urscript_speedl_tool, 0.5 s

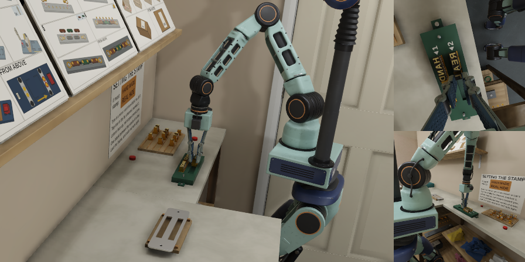R 69 785 1848, 1 100 0, 98 -1 -19, 15. Base. Camera 1665, 3 35 94, 100 -10 0

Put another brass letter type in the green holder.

speedl(in_tool([0.003, 0.001, 0.016, 0.00, 0.00, 0.00]), a=5)
rq_move(234)
set_base([0.000, 0.000, 0.000])
